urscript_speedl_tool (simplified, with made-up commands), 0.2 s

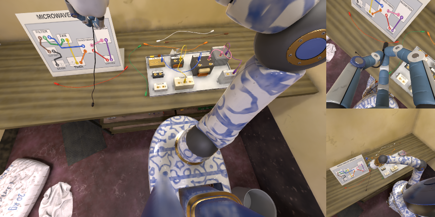R -217 236 387, -45 80 38, 87 31 38, 3, tips 0 -2 147, 17 7 144, 2 9 147. Base. Head -7 66. Camera 1455, 0 91 41, 100 0 0

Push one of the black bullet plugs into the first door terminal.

speedl(in_tool([-0.101, 0.135, 0.121, -0.11, -0.29, 0.00]), a=5)
rq_move(250)
set_thumb([0.000, 0.000, 0.000])
set_index([0.000, 0.000, 0.000])
set_middle([0.000, 0.000, 0.000])
set_base([0.000, 0.000, 0.00])
set_head([0.00, 0.00])
